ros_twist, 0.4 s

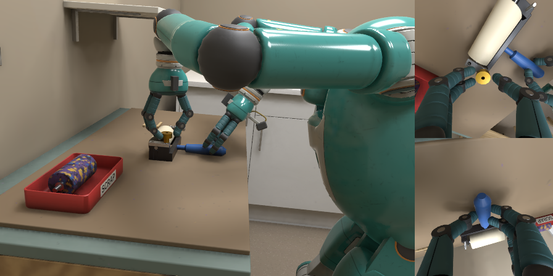R 398 93 35, 51 24 -82, -11 97 21, 18, tips 0 -19 145, 12 19 147, -12 14 144. L 490 170 81, -1 0 -100, -79 -61 0, 29, tips 0 24 145, 12 -23 147, -12 -22 146. Base. Camera 254 934 309, 17 -94 -29, -98 -20 7

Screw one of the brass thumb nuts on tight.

right_twist: {linear: {x: 0.000, y: 0.000, z: 0.000}, angular: {x: 0.00, y: 0.00, z: 0.00}}
right_gripper: {position: 0.003}
right_thumb: {thumb_x: 0.000, thumb_y: 0.000, thumb_z: 0.000}
right_index: {index_x: 0.000, index_y: 0.000, index_z: 0.000}
right_middle: {middle_x: 0.000, middle_y: 0.000, middle_z: 0.000}
left_twist: {linear: {x: 0.004, y: -0.001, z: 0.000}, angular: {x: 0.02, y: 0.01, z: 2.23}}
left_gripper: {position: 0.029}
left_thumb: {thumb_x: 0.000, thumb_y: 0.000, thumb_z: 0.000}
left_index: {index_x: 0.000, index_y: 0.000, index_z: 0.000}
left_middle: {middle_x: 0.000, middle_y: 0.000, middle_z: 0.000}
cmd_vel: {linear: {x: 0.000, y: 0.000}, angular: {z: 0.000}}
